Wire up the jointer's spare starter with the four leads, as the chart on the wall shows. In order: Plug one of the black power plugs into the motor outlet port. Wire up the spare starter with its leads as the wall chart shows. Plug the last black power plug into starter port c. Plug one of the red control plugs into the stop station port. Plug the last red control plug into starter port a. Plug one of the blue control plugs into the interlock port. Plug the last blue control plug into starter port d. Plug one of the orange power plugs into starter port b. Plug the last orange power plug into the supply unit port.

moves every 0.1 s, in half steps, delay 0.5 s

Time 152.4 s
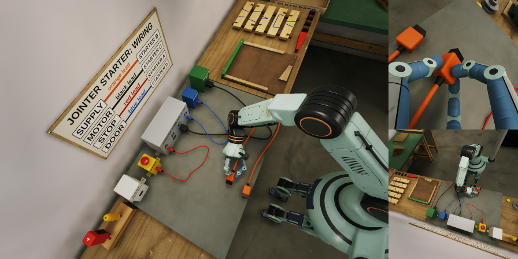C565 R518710288483556419402498519018t500476646i504502637m482512645e570606304

R447486548506530512500t500538475i484491489m532469468
R446488550507532515500i485491489
R446490550507530515500t500538475
R447492548506528512500t500537475i486492490m532468467
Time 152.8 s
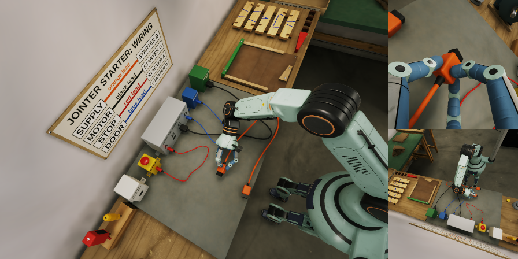C565 R507703297472557422404490527018t500475646i504502638m482512645e571606305

R462494534504522508500t500538474
R475496522503514507500t500537476i487492491
R488498511502508504500t500535478i490494494m530468470
Rt500529483i497498499m523470477
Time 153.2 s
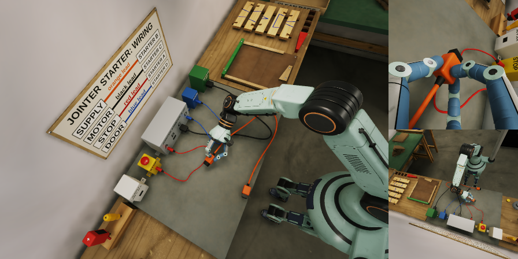C565 R495700308451556433414479546018t500476646i504502638m482512645e573606306

Rt500528484i499499501m521470479
Rt500531482i499499501
Ri498498500
Rt500532481i496497498m523470478
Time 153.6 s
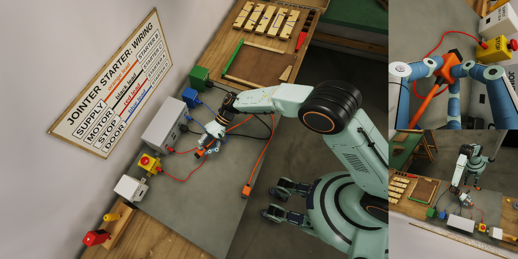C565 R488700313441555441421474555018t500476646i504502638m481512645e572606306

R496500502502504501500t500533480i495496497m524469477
R491500506502512501500t500533479i494496496m525469476
R483502510503522502500t500534479m525468475
R477502516506530502500i493495495m526468474
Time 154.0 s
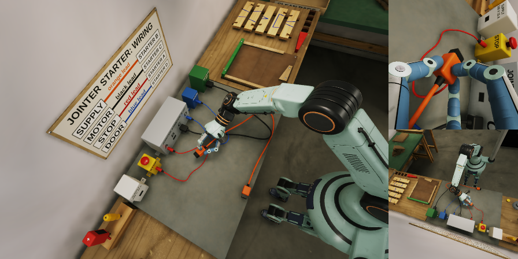C565 R488700313441555441421474556020t500476646i506504640m481512645e573606306

R474504516506534502500m527467473
R473504518508536503500t500535477i491494493m529466470
R472502519508536503500t500537474i487492490m532466465
R472502519508538503500t500537475
